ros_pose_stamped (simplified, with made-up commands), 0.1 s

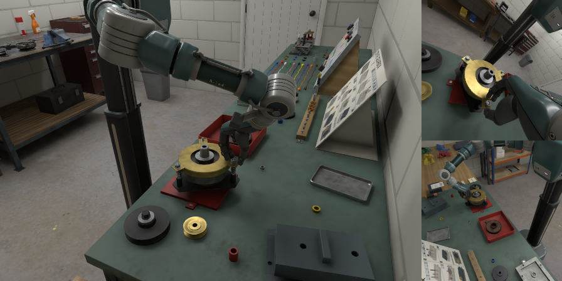R 507 -271 123, 0 1 -100, -91 41 1, 22, tips 14 28 124, 24 65 126, 7 65 125, -10 40 66, -21 39 60. Base. Camera 713 -849 534, -37 78 -51, 91 42 -2
pose: {position: {x: 0.5070, y: -0.2713, z: 0.1226}, orientation: {x: -0.543, y: 0.840, z: 0.006, w: 0.004}}
gripper: {position: 0.0215}
thumb: {thumb_x: 0.0144, thumb_y: 0.0283, thumb_z: 0.1245}
index: {index_x: 0.0240, index_y: 0.0649, index_z: 0.1255}
middle: {middle_x: 0.0065, middle_y: 0.0647, middle_z: 0.1254}
ring: {ring_x: -0.0098, ring_y: 0.0404, ring_z: 0.0661}
little: {little_x: -0.0214, little_y: 0.0393, little_z: 0.0598}
base: {forward: 0.0000, left: 0.0000, turn_left: 0.000}

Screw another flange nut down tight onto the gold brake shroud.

pose: {position: {x: 0.5074, y: -0.2723, z: 0.1218}, orientation: {x: -0.727, y: 0.687, z: 0.000, w: -0.003}}
gripper: {position: 0.0143}
thumb: {thumb_x: 0.0154, thumb_y: 0.0333, thumb_z: 0.1245}
index: {index_x: 0.0239, index_y: 0.0589, index_z: 0.1255}
middle: {middle_x: 0.0065, middle_y: 0.0597, middle_z: 0.1254}
little: {little_x: -0.0208, little_y: 0.0394, little_z: 0.0591}
base: {forward: -0.0001, left: 0.0000, turn_left: 0.000}
